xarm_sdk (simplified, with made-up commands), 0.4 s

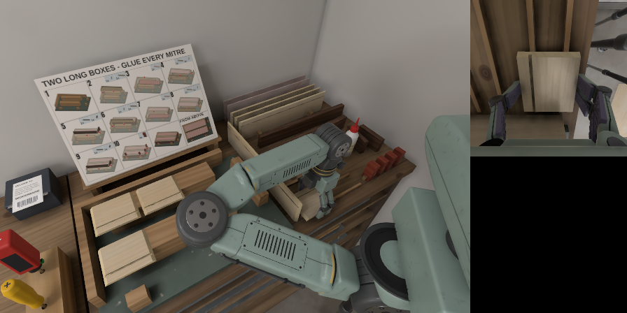R 337 -267 18, 0 0 -100, -69 72 0, 91. Base. Camera 445 244 693, 18 -68 -71, -97 -24 -1
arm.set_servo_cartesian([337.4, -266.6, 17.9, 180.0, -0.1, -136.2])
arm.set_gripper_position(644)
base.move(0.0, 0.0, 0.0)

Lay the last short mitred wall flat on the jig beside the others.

arm.set_servo_cartesian([338.6, -265.7, 48.0, 180.0, -0.1, -136.2])
arm.set_gripper_position(567)
base.move(0.1, 0.0, 0.0)
